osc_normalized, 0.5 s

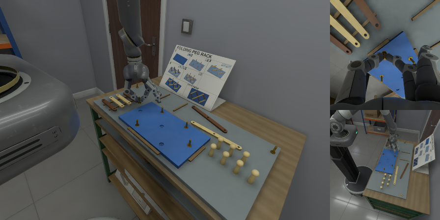R 561 184 96, 6 -5 -100, 66 -75 8, 3, tips 0 -16 176, 30 102 174, 0 10 178, -30 95 176. Base. Camera 67 -306 493, 69 46 -56, 59 -80 6

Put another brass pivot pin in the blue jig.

[-0.102, -0.131, -0.022, 0.000, 0.000, 0.000, 1.00, 0.000, 0.000, 0.000, 0.000, 0.000, 0.000, 0.000, 0.000, 0.000, 0.000, 0.000, 0.000, 0.000, 0.000, 0.000]
